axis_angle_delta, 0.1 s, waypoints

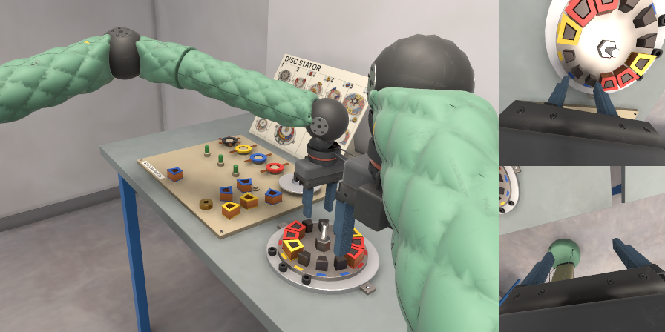R 587 -429 1124, 0 0 -100, 0 -100 0, 110. L 856 -59 925, 1 0 -100, -99 13 -1, 46. Camera 244 -657 1437, 52 73 -44, 82 -57 2

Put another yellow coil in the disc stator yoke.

right position: -0.1 -0.2 0.0; rotation: -0.46 -0.71 -0.53 0.1
left position: -1.3 3.7 0.0; rotation: -0.05 0.09 0.99 3.3
